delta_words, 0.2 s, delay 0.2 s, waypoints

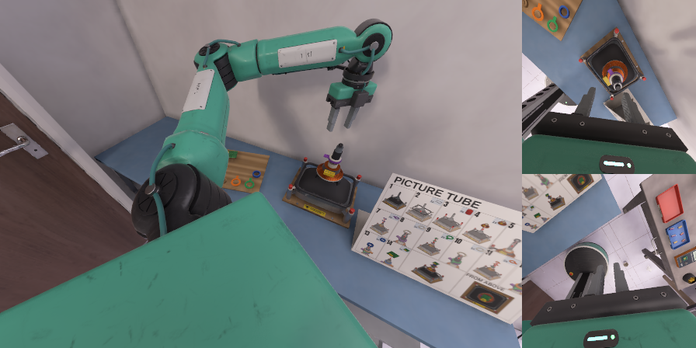R 492 304 -124, 1 100 0, 65 0 -76, 18. L 240 290 475, 1 100 0, 96 0 27, 51. Base. Head 59 47. Camera 643, 0 73 68, 100 0 0

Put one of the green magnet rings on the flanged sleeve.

R right 0 tipaway 0 L left 70 down 60 away 10 tipaway 0 open 3 E499500
